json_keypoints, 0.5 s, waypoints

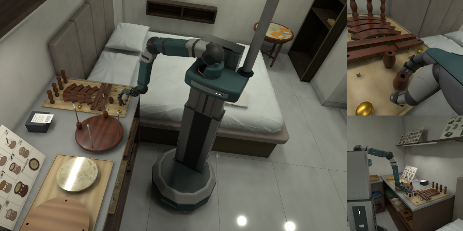R 96 -566 819, 40 -25 -88, -53 -85 0, 50, tips 16 15 124, 24 80 126, 6 79 125. Base. Camera 1148 271 2048, -66 -26 -71, -46 88 11
{"arm": {"points": [47.8, -536.7, 924.7, 114.4, -536.5, 818.9, 77.6, -595.8, 818.7], "thumb": [15.5, 14.6, 124.5], "index": [24.1, 79.7, 125.8], "middle": [6.4, 79.1, 125.5]}, "base": [0.0, 0.0, 0.000]}

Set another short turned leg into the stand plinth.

{"arm": {"points": [47.7, -536.7, 925.0, 109.8, -543.6, 819.2, 81.6, -588.8, 819.0], "thumb": [14.6, 22.1, 124.5], "index": [24.0, 67.9, 125.8], "middle": [6.4, 70.0, 125.5]}}
